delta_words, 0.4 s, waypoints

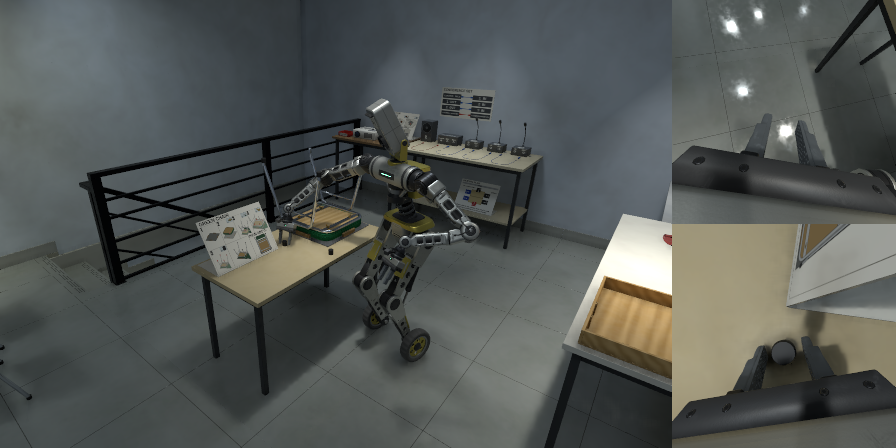R -305 1080 2197, -12 93 -35, -95 0 32, 48. L 226 1000 1642, -47 85 -23, -44 0 90, 34. Base. Camera 1720, 0 40 92, 100 0 0

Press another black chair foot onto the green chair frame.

R right 0 tipaway 0 close 48 B500500500
